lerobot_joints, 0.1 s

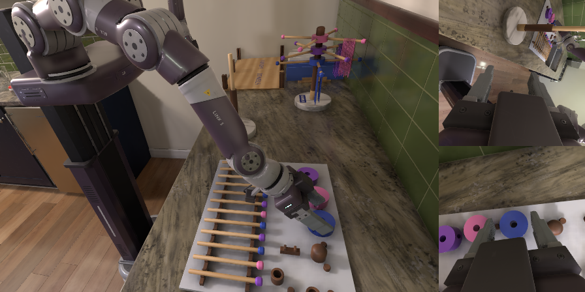R joints 21 77 22 50 -50 -20 33, 659 -355 52, 71 1 -71, 1 -100 0, 68. L joints 63 31 36 119 60 47 -109, 258 265 203, 37 -67 -65, 12 -66 75, 66. Torso joints 941. Base. Camera 537 -739 508, -18 80 -57, 98 14 -11
{"right_j1.pos": 20.9, "right_j2.pos": 77.3, "right_j3.pos": 22.5, "right_j4.pos": 50.4, "right_j5.pos": -49.6, "right_j6.pos": -19.9, "right_j7.pos": 32.6, "right_grip.pos": 72, "left_j1.pos": 63.5, "left_j2.pos": 31.1, "left_j3.pos": 35.7, "left_j4.pos": 118.5, "left_j5.pos": 60.0, "left_j6.pos": 47.0, "left_j7.pos": -108.7, "left_grip.pos": 70, "t1.pos": 941.1, "forward.pos": 0.0, "left.pos": 0.0, "turn_left.pos": 0.0}

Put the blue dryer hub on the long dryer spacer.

{"right_j1.pos": 20.7, "right_j2.pos": 81.2, "right_j3.pos": 20.3, "right_j4.pos": 47.8, "right_j5.pos": -50.5, "right_j6.pos": -19.3, "right_j7.pos": 33.8, "right_grip.pos": 72, "left_j1.pos": 63.6, "left_j2.pos": 31.2, "left_j3.pos": 35.7, "left_j4.pos": 118.5, "left_j5.pos": 59.9, "left_j6.pos": 47.0, "left_j7.pos": -108.8, "left_grip.pos": 70, "t1.pos": 941.2, "forward.pos": 0.1, "left.pos": 0.1, "turn_left.pos": 0.0}
